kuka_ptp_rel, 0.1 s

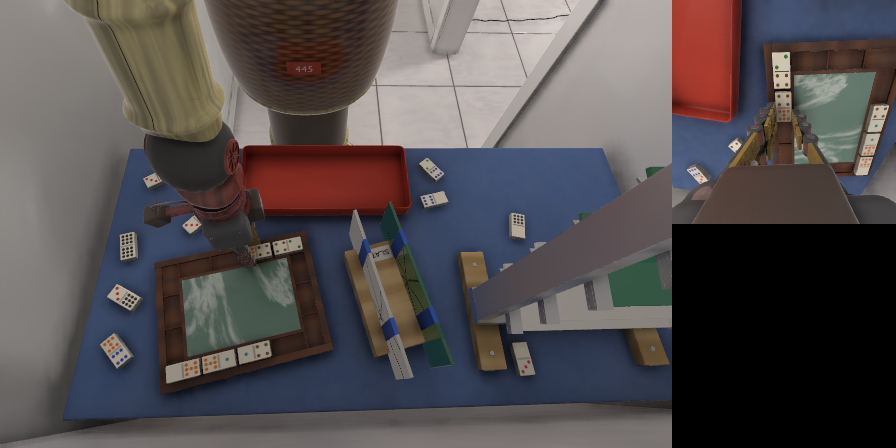R joints 12 40 33 98 0 9 -114, 505 -104 804, 1 0 -100, 98 20 1, 24. Torso joints 354. Base. Camera 719 15 1374, -41 5 -91, 5 100 4

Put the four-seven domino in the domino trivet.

PTP_REL {A1 -0.05, A2 0.16, A3 0.03, A4 -0.12, A5 -0.07, A6 -0.07, A7 0.12}
GRIP(14.5)
